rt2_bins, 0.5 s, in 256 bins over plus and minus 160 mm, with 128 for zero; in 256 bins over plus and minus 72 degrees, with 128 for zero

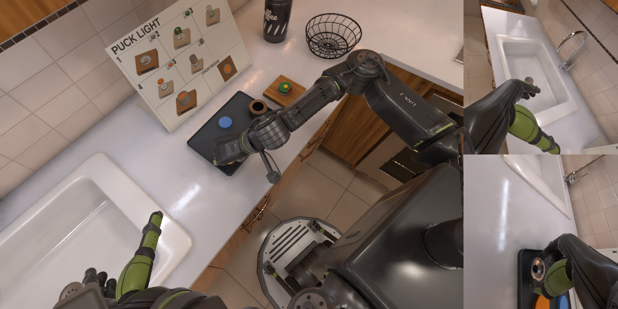R 457 110 22, 31 -14 -94, 41 91 0, 24, tips 14 19 124, 15 72 125, 6 44 70, -10 40 62, -21 39 56. L 305 376 350, 80 -19 -56, 0 -95 32, 96, tips 15 12 123, 21 -106 124, 4 -106 125, -13 -107 122, -28 -104 102. Base. Camera 183 267 684, 38 -24 -90, -62 -78 -5

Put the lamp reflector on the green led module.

0 136 95 169 128 128 133 228 128 122 129 128 133 129 128 129 126 127 129 126 128 129 127 128 128 128 128 128 128 0 128 128 128 128 128 128 128 128 128 128 128 128 128 128 128 128 128 128
